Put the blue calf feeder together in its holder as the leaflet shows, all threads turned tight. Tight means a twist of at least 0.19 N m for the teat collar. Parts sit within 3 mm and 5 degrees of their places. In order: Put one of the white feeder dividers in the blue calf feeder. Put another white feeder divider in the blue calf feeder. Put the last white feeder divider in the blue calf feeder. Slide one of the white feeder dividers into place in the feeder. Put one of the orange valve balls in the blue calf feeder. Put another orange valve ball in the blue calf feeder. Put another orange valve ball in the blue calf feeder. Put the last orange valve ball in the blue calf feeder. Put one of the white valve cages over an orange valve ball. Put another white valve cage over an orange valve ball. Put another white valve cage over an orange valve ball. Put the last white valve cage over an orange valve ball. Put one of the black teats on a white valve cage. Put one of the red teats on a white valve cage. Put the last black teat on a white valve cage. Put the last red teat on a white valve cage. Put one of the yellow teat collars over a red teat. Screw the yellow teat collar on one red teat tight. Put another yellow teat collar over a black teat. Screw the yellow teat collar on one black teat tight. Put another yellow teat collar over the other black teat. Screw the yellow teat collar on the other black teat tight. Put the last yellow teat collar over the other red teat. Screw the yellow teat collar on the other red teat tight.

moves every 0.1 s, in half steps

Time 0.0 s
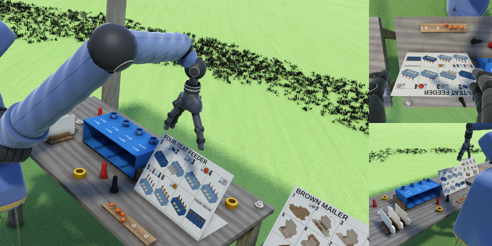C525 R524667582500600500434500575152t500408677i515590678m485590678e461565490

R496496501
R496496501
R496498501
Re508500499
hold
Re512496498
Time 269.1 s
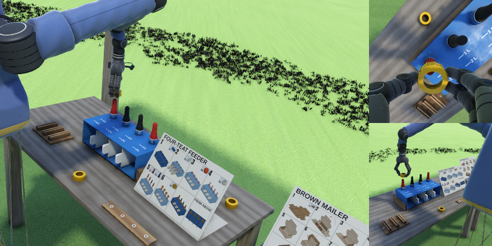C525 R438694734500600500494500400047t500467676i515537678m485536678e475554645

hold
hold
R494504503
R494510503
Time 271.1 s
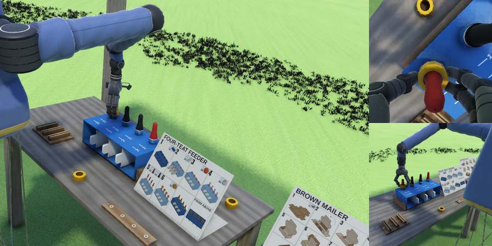C525 R436722736500600500494500400046t500468676i515538678m485535678e474577652

hold
R496502501500520500500t500524492i500478494m500479494
R498502500500542500500t500521494i500480496m500482496
R498502500502568500500t500518495i500482496m500484496
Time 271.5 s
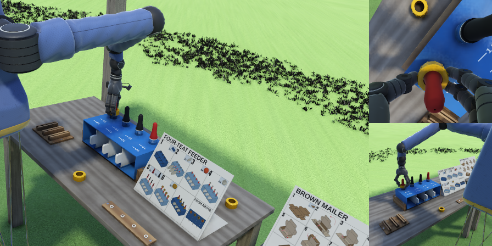C525 R436722736500600500479500402046t500467676i515538678m485535678e475579651

R500502500502586500500t500516496i500484497m500485497
R500502498500596500500t500515496m500486497e513544492
R498502498500598500500t500515496m500487497
R498502498500598500500t500514496i500485497
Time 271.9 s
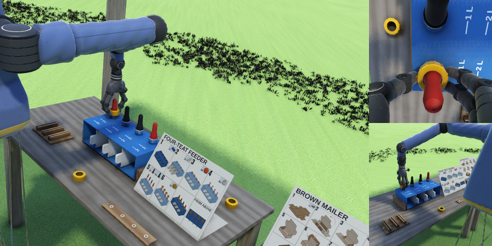C525 R437722736500600501422501438047t500467676i515538678m485535678e479588648

R497504496500596500500i500486497m500488497
R497502496500596500500e507542495
R497502494500598500500t500514497m500489498
R495502495500598502500i500487498
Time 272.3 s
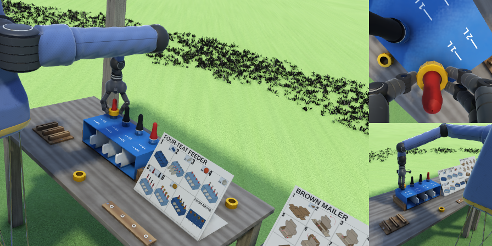C525 R437722736501600500400501505047t500466676i515537678m485535678e481596646

R495502495500598502500e505542495
R495504495500598500500i500488498m500490498
R493504493500598500500
R491502495500598502500e501536496
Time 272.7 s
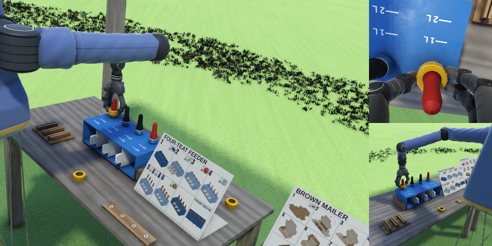C525 R438722735501600500429501571047t500465677i515537678m485534678e483604643

R491504495500598502500e501536494
R489504496500596502500e499538496
R489502496500594502500e499534496
R487502496500578502500e498504502
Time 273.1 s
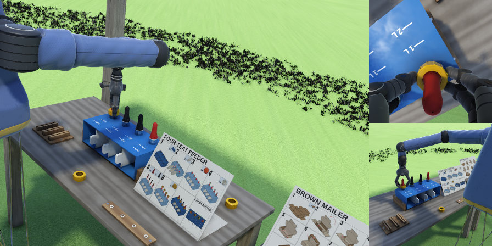C525 R437723734500600500494500600047t500466677i515537678m485535678e484609642

R487504498500556500500t500511497i500491498m500493498e494476511
R487502498500532500500t500503499i500497499m500497499e494474511
R490502500500516500500t500499500i500501500m500501500e496486503
Rt500497500i500501500m500501500e496496503
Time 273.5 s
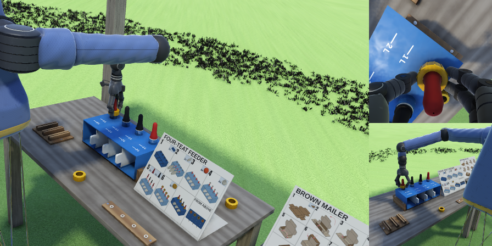C525 R437723734500600499522501597050t500465676i515538678m485536678e483604643

Rt500497500i500503500m500502500
Rt500496500i500504500m500503500
Rt500492500i500506500m500506500
Rt500494500i500503500m500506500
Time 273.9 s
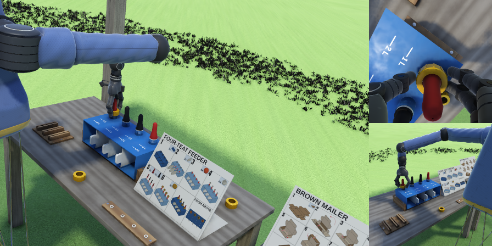C525 R436723734500600499523501597059t500460677i515542678m485540678e483604644

Ri500501500m500504500
R498498498m500501500
R500498498
hold
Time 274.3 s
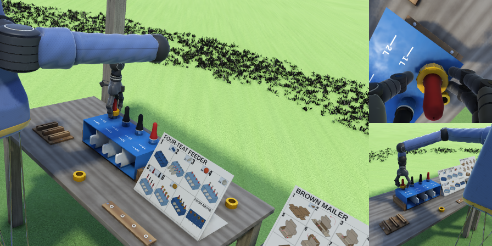C525 R436723734500600499523501597065t500456677i515543678m485543678e483604643

hold
hold
R498498498500480500500e493472509
R498498500500458500500e490454512
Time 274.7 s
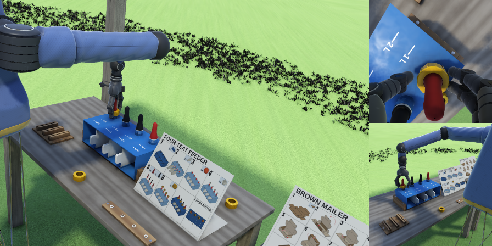C525 R437723734500600499513501599065t500456677i515543678m485543678e483601644

R498494502502434500500
R500498500500414500500e490468512
R502496500500404500500
R500496500500400500500
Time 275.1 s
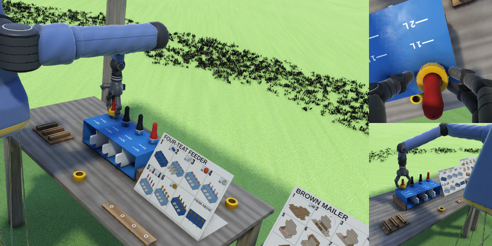C525 R437723734500600500449500586065t500456677i515543678m485543678e481592646

R498496502500404500500
R498498502500414500500
R498498502500416500500
R498498502500410500500
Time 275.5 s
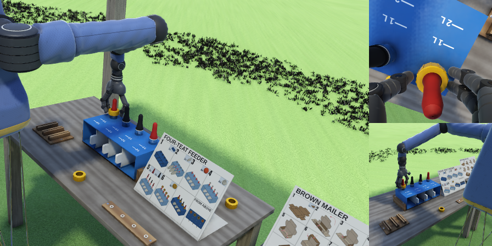C525 R438724735500600500406500535065t500456677i515543678m485543678e479586648

R498496502500402500500
R496496503500400500500e478462516
R494498503500398500500
R494496503502396500500e469460522
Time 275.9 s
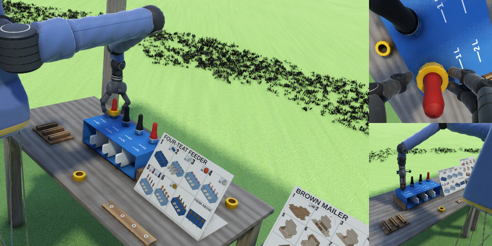C525 R437724736500600500408500460065t500456677i515543678m485543678e474578651

R494496501502394500500
R494496501500396500500
R494498501500396500500e463466523
R494498499500396500500
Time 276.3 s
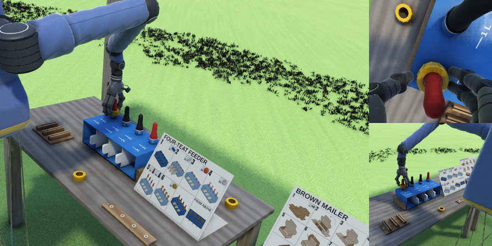C525 R437724736500600500465500406065t500456677i515543678m485543678e467568655

R494496499502394500500
R494496499502394500500e459466521
R493496497500394500500
R493496497500398500500
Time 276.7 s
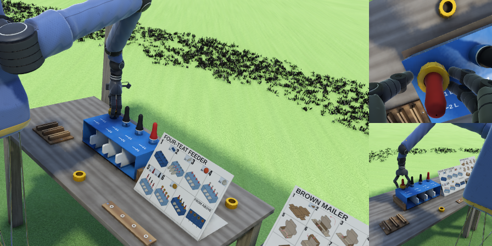C525 R436723736500600500543500410065t500456677i515543678m485543678e459558659

R495498497500402500500e468482516
R497496496500404500500e485496509
R497498496500406500500e498504502
R497498496502408500500e502508502
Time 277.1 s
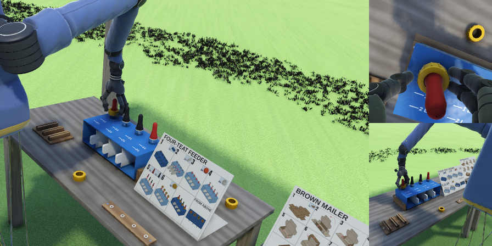C525 R436723735499600500589500453065t500456677i515543678m485543678e454555661

R497498496502408500500e502508502
R497496496500414500500e506510499
R497496496500430500500e515518495
R497498496500450500500t500505500i500495500m500495500e521526494
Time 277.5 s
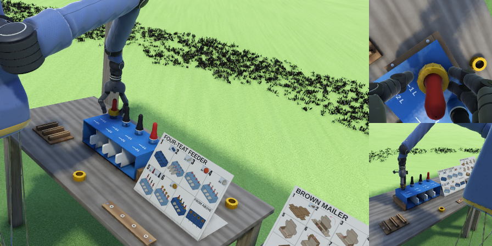C525 R436723735499600500599501514065t500456677i515543678m485543678e456555660

R497498496500470498500e519526495
R498498498500486500500t500505500i500495500m500495500
Rt500505500i500500501m500495500
Rt500505500i500501500m500495500
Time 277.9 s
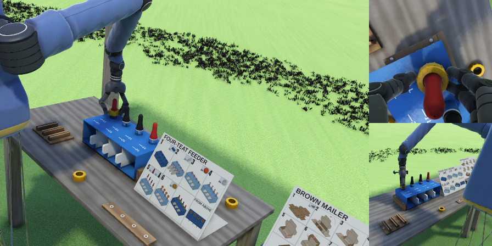C525 R436723734499600500596501529054t500462677i515540678m485538678e459558658

Rt500505500i500501500m500500501
Rt500505500m500501500
Rt500501500i500499500m500499500
R496498501500504498500t500505498i500495499m500493498
R496498501500520498500t500510497i500490498m500488498
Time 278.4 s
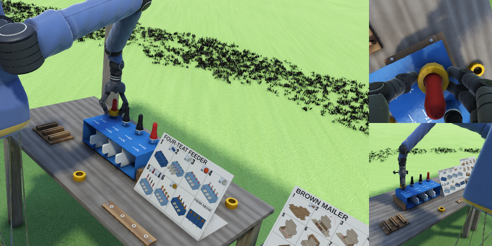C525 R436723734499600500596501528052t500465677i515541678m485539678e459558659

R496498501500544500500t500513496i500488498m500487497
R498498502500574500500i500489498
R496496503500596500500t500513496m500487497
R496496503500606500500t500513497
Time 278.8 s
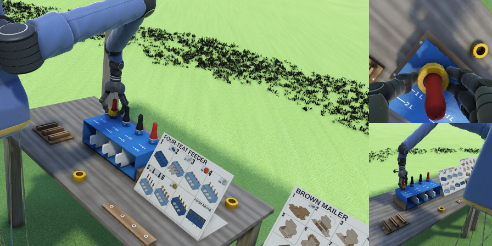C525 R436723735500600500599500487049t500467676i515539678m485537678e465564656

R496498503500606500500
R498496502500606500500
R498496502500606500500
R498498502500608500500
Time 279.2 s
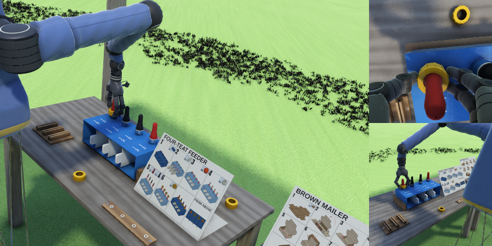C525 R436724736500600500551500414048t500467676i515539678m485537678e472575652

R498496500500606500500e519548491
R498496500500606500500
R498498500500602500500
R498496498500602500500
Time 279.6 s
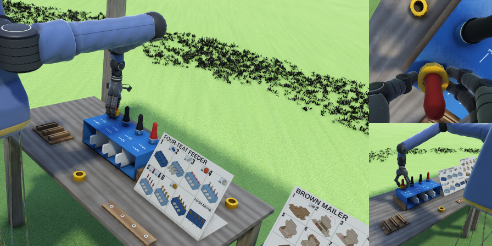C525 R437724736500600500474500404049t500467676i515538678m485537678e478585649

R498496498500600500500
R498498498500602500500
R498496498500600500500
R498496498500602500500e505536495
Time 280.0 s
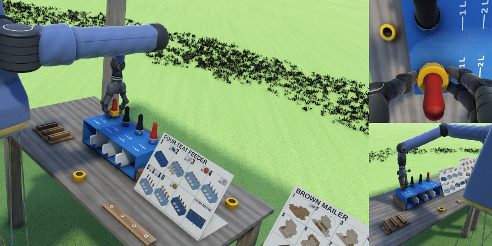C525 R438724736500600501414500448049t500466676i515538678m485537678e481595646

R498498498498602500500
R497496496498600500500
R495496497500600500500e503534495
R495498497500596500500
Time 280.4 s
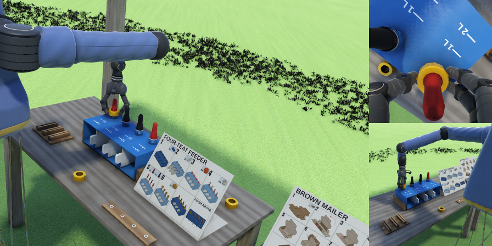C525 R438724735500600500402500522048t500466676i515538678m485537678e483601644

R495496497500598500500
R495496497500596500500
R493496497500596500500e501530494
R493496497500598500500
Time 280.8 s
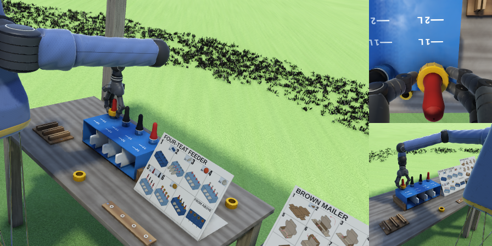C525 R437724734500600499442501582048t500466676i515538678m485537678e483608642

R494496499500598500500
R494496499500594500500e499528494
R494496499500576500500e497498505
R494496499500556500500t500511497i500492499m500491498e497470509
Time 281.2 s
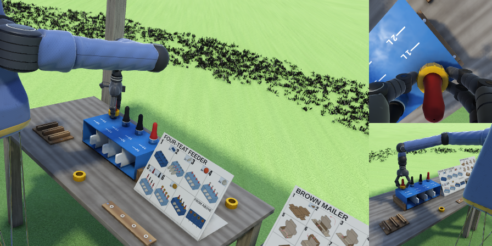C525 R437724734500600499506501600048t500466676i515538678m485537678e483612642

R496496499502534500500t500504499i500497500m500496500e498466511
R496496499502516500500t500499500i500501500m500501500
R496496499500506500500t500498500i500502500m500502500e497494505
Rt500497500i500503500m500503500e496498503
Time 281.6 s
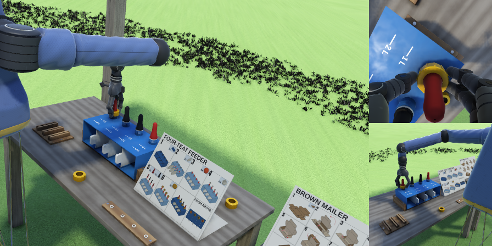C525 R437724734500600500523500597052t500464677i515540678m485539678e483607642

Rt500496500i500504500m500504500
R498498500t500491500i500505500m500506500
Rt500493500i500502500m500503500
hold
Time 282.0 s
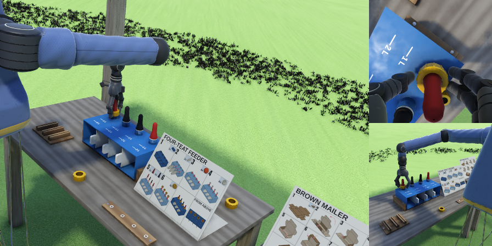C525 R437724734500600499523501597064t500457677i515544678m485544678e483607643

R498498498500498500500i500499500
R498498498500482500500e495482509
R498498498500462500500
R498494500500436500500e493470509
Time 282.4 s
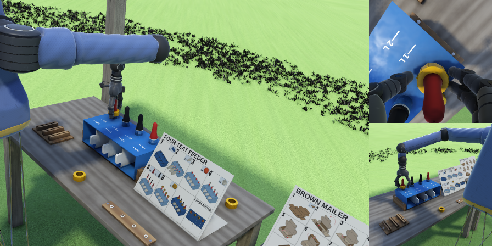C525 R437724734500600499509501600065t500456677i515543678m485543678e483603643

R500496500500416500500
R500496502502406500500
R500498502502404500500e492472514
R500498500500404500500
